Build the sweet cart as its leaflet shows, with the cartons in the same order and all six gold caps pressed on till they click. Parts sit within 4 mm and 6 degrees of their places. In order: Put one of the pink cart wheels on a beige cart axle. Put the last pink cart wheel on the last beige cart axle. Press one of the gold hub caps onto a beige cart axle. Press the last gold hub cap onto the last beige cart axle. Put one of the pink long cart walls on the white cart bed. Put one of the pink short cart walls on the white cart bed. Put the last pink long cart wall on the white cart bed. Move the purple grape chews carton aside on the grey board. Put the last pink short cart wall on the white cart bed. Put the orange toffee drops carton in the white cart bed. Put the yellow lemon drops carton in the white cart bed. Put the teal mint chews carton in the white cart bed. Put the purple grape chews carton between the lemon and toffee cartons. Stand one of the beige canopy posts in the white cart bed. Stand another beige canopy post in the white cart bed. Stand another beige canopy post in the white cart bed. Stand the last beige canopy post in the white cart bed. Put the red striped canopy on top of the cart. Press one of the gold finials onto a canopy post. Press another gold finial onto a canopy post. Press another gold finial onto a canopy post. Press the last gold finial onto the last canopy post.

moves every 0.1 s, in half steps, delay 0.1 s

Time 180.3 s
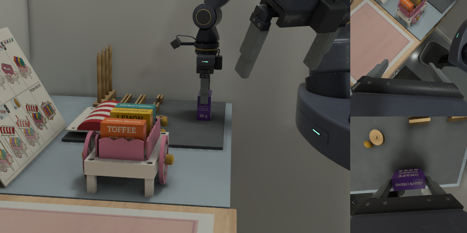C516 R525600629500600500509500600085e558471617 L539539429475589539584500554110e609458453

R502500500498500500490
R502500500500500500490
R502500500500500500490
hold
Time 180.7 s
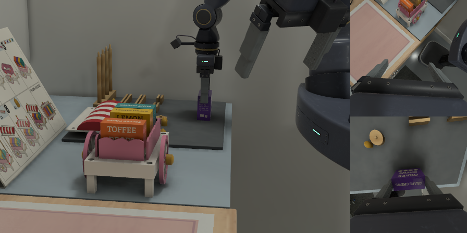C516 R525600629500600500509500600082e558471617 L539539429475589539584500554110e609458453

hold
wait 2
R502488500
R499474496500498500500
R493450481500486500500
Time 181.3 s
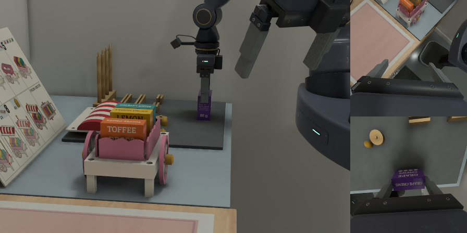C516 R526599629500600500509500600082e559471617 L539539429475589539584500554110e609458453

R486430462500474500500
R478428437500466500500
R472440419500464500500
R466452410500464500500
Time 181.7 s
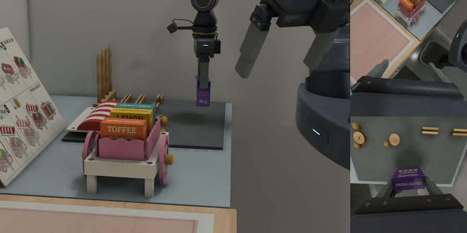C516 R522587621500600500493500600082e567464613 L539539429475589539584500554110e609458453

R464458406498464500500
R463462404498464500500
R466468406500464500500
R463470402500464500500
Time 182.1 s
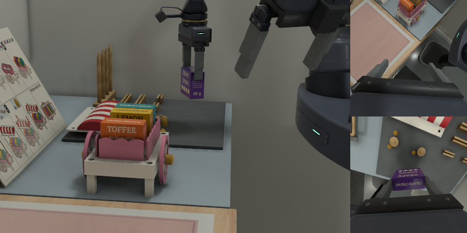C516 R514577601500600500466500594082e568462607 L539539429475589539584500554110e609458453

R465472402500464500500
R465474402498464500500
R463476400498462500500
R463478402498464500500
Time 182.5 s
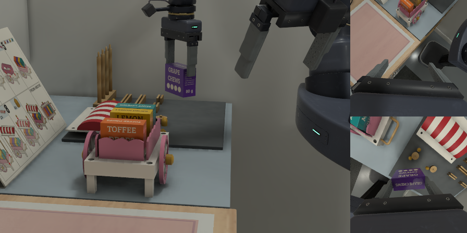C516 R506571579501600500441500581082e563463600 L539539429475589539584500554110e609458453

R463478404500464502500
R463478400500464502500
R463478400500464500500
R463480402498464500500
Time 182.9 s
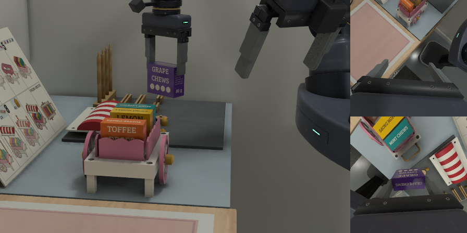C516 R498567558500600501421500562082e555466591 L539539429475589539584500554110e609458453

R463482402498464500500
R465484402498464500500
R465486402500464502500
R465492404500466502500
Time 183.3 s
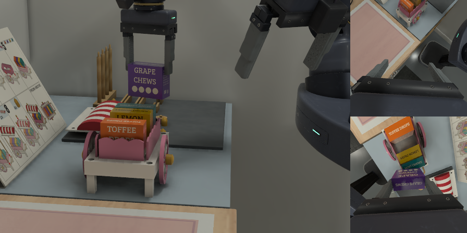C516 R489563536501600500408501538082e546473580 L539540429475589539584500554110e609458453

R466498410498468500500
R476508437498476500500
R484516460498482502500
R493518481500490502500
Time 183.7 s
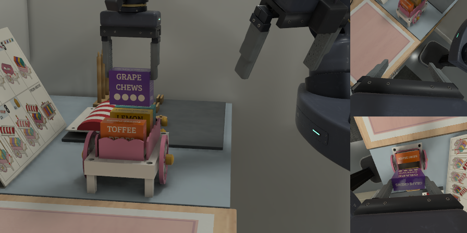C516 R482563517501600500401501516082e539483567 L539540429475589539584500554110e609458453

R499512496
R503506504
R503500504498500500500
hold
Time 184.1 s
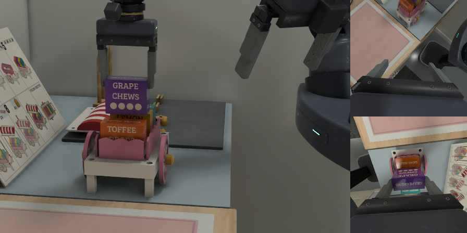C516 R481566514500600501401500511082e537486565 L539540429475588539584500554110e609458453

hold
hold
hold
hold
R503498504
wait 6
R501502504
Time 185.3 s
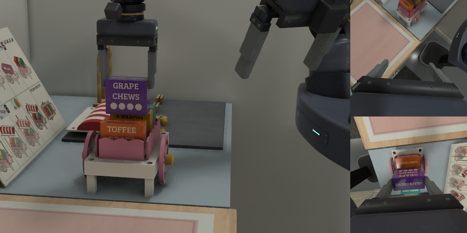C516 R481566514500600500401500511082e537485565 L539540429475588539584500554110e609458453

R501508506
R501526504
R502540502
R502550502
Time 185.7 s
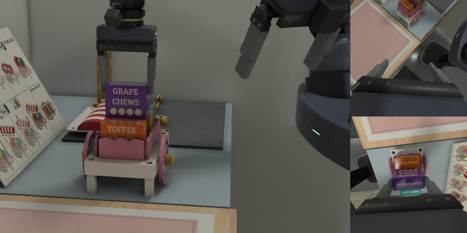C516 R481569515500600500401500511082e536486565 L539540429475588539584500554110e609458453

R503552504
R501546504
R501542504
R502532502
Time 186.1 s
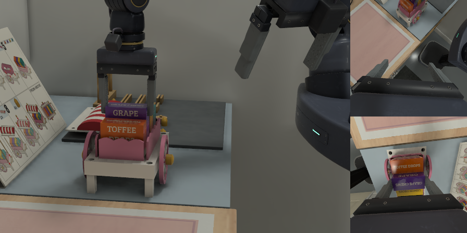C516 R481581515500600500401500511082e534490564 L539540429475588539584500554110e609458453

R502522502
R502510502
hold
hold
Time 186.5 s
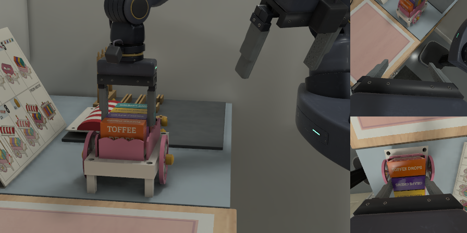C516 R481585515500600500401500511082e533492563 L539539429475588539584500554110e609458453

R502500502500500500514
hold
hold
hold
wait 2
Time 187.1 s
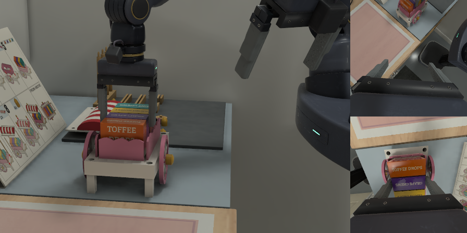C516 R481586515500600500401500511094e533492563 L539540429475588539584500554110e609458453

hold
hold
R500464502
R501434506500502500460
R498434527496506503460
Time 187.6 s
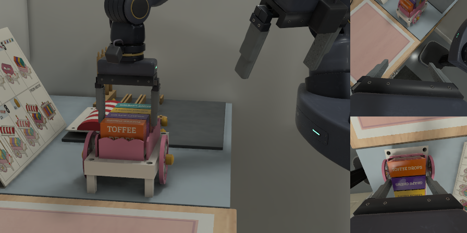C516 R481585515500600500401500511096e533491564 L539540429475588539584500554110e609458453

R494456552492512503460
R488472579491516505500
R486478595489520508500
R485484601487522508460
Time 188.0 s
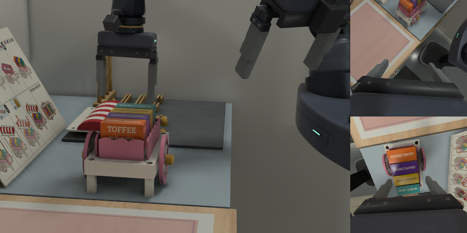C516 R479573525497600496402498519085e537483573 L539540429475588539584500554110e609458453

R485488601487520508460
R483490604489520508500
R483492604489520508500
R483494604489520508500
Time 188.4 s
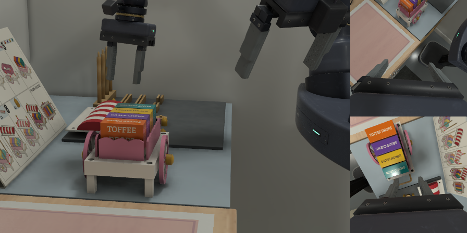C516 R476570544490599488406495533052e542477590 L539539429475588539584500554110e609458453

R485496603489522508500
R485496601487522508500
R484496606487522508500
R483496602489520508500
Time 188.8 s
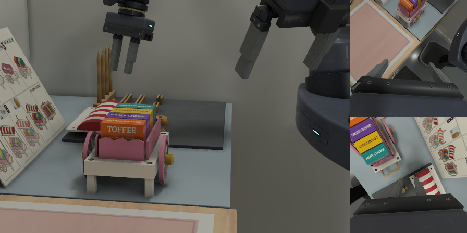C516 R471569569481596481414493550030e547475604 L539540429475588539584500554110e609458453

R483496604489520508500
R482498606489520508500
R481498602489520508500
R481498604487522510500
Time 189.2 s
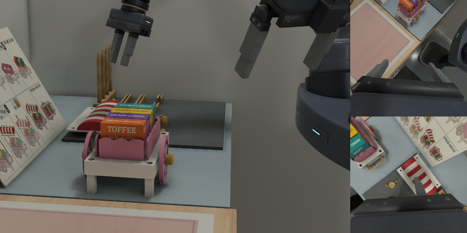C516 R467569592473593477423493563030e552476616 L539539429475588539584500554110e609458453

R481500604487522510500
R481502602489520508500
R479502602489520508500
R479504602487522508500
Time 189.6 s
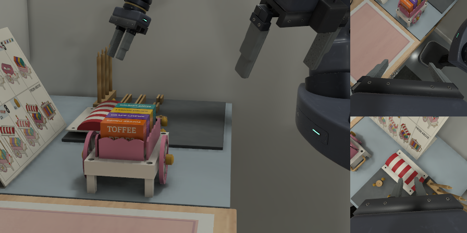C516 R463569614463589474434495575030e554480626 L539539429475588539584500554110e609458453

R479506602487522508500
R477510590491518507500
R477514576493516507500
R479516548493512505500
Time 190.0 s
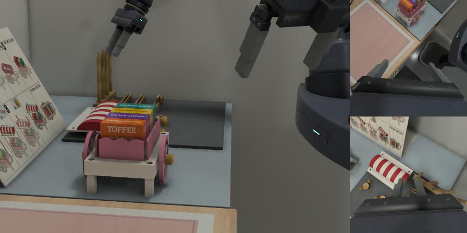C516 R458570636454584472447499585030e554488635 L539539429475589539584500554110e609458453

R485514524497508505500
R493508507498504502500
hold
hold
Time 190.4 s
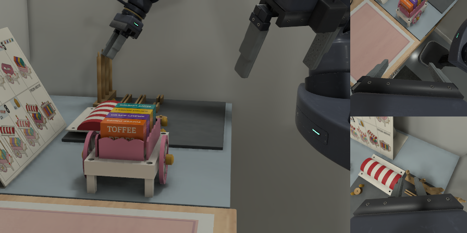C516 R454574643450582472452501588030e552493638 L539539429475589539584500554110e609458453

hold
hold
R502498498
R501496496
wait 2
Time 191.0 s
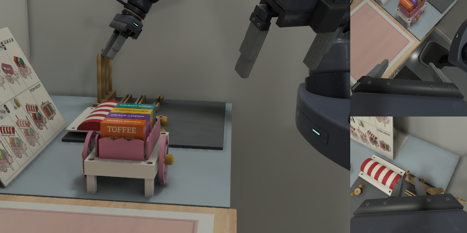C516 R454574642450582472453501588030e552493638 L539539429475589539584500554110e609458453

hold
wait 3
R489514494
R478528489
R474538486
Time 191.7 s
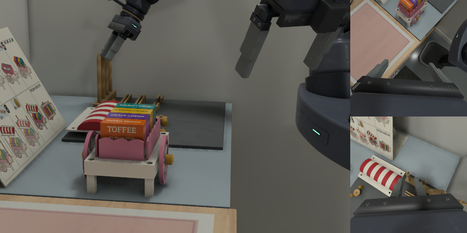C516 R453575642450582472453501588030e551494637 L539539429475589539584500554110e609458453

R476538485
R484530488
R488522490
R493510495
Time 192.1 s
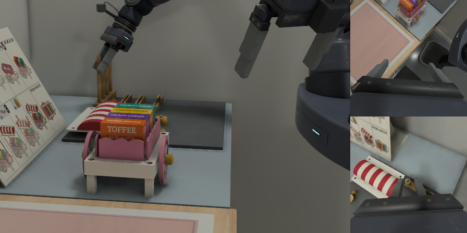C516 R448583639450582472452501588030e545501637 L539539429475589539584500554110e609458453

R500502498
hold
R504498501500500500470
R502498500
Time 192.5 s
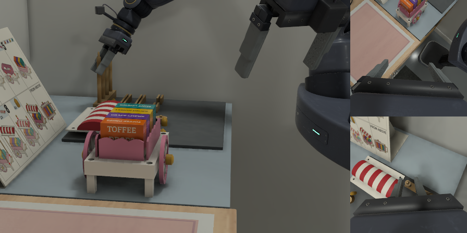C516 R447584638450582472452501588030e544502636 L539539429475589539584500554110e609458453

hold
hold
hold
hold
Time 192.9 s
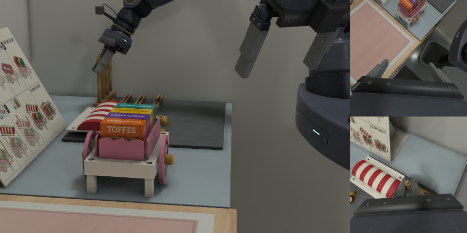C516 R447584638450582472452501588010e544502636 L539539429475589539584500554110e609458453

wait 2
R502484500
R502468500
R502454500
R503446495500498500500
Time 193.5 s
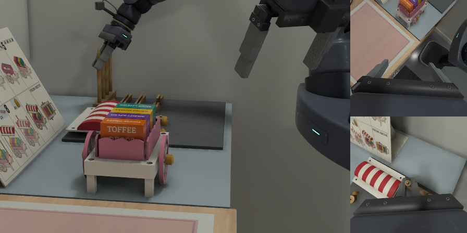C516 R447580638450582472453501588010e545500636 L539539429475589539584500554110e609458453

R505434477500490500500
R507432450500482500500
R511438424500476502500
R514452403500474500500
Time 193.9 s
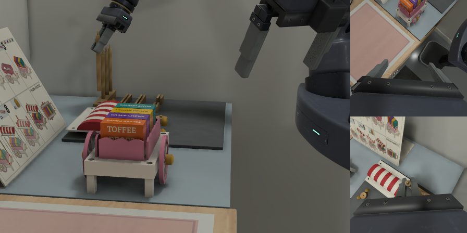C516 R447568633452582469447501584010e547494633 L539539429475589539584500554110e609458453

R516460390500474500500
R516468388500474500500
R516476390500472500500
R517480386500472500500
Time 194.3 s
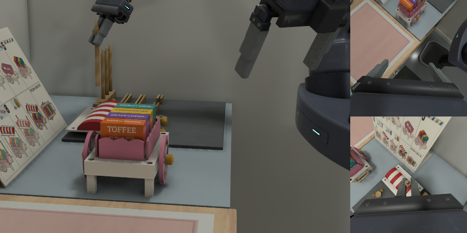C516 R450559608459582460430500571010e549487628 L539539429475589539584500554110e609458453

R515480386500474500500
R517482386500474500500
R518486388500472500500
R516488388498472500500
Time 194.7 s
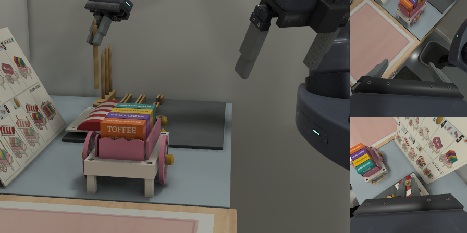C516 R453556583468582453417500555010e547484621 L539539429475589539584500554110e609458453

R516488390498474500500
R518488388500474500500
R518488388500474500500
R516490390500474500500
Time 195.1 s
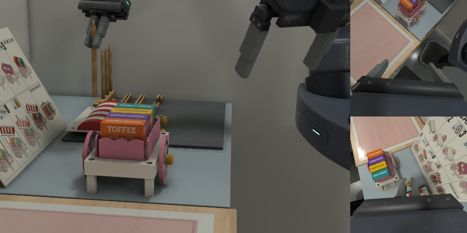C516 R456554562477582447408500539010e542484614 L539539429475589539584500554110e609458453

R518494388500474500500
R516494392498474500500
R518492388498474500500
R516494390500474502500
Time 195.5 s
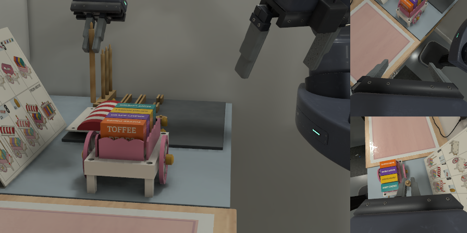C516 R460552535490582443402500518010e536487603 L539539429475589539584500554110e609458453

R518496388500474502500
R518500390500474500500
R516504394500474500500
R514508405498476500500
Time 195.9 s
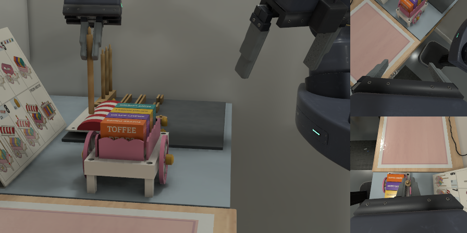C516 R463552510501582443400500498010e529493587 L539540429475589539584500554110e609458453

R513516425498482500500
R511524452500488500500
R507540479500492502500
R504554497
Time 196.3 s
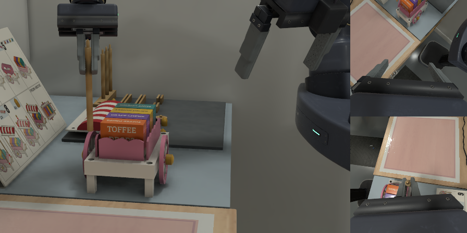C516 R465557496508582444401500486010e525502574 L539540429475589539584500554110e609458453

R501552506498500500500
R501542506
R502522502
hold
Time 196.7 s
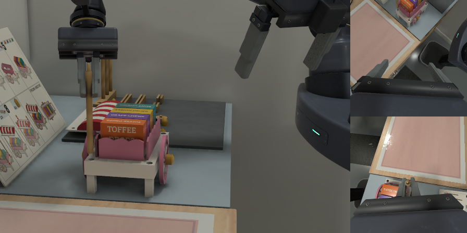C516 R465567496509582443401500485010e524506574 L539540429475589539584500554110e609458453

R502498502
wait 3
R503498504
R503498506
hold
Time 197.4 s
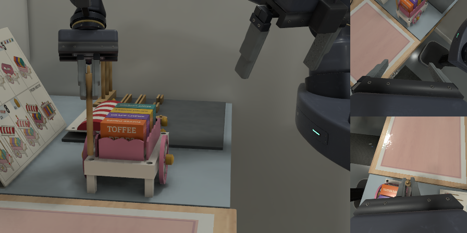C516 R465567496508582443401500485010e523506574 L539540429475588539584500554110e609458453

hold
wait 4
R502500502
R502502502
R502504502
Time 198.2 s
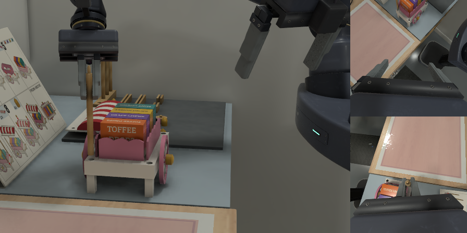C516 R465568496508582443401500485010e523506575 L539540429475588539584500554110e609458453

R502506502
R502506502
R502508502
R502508502
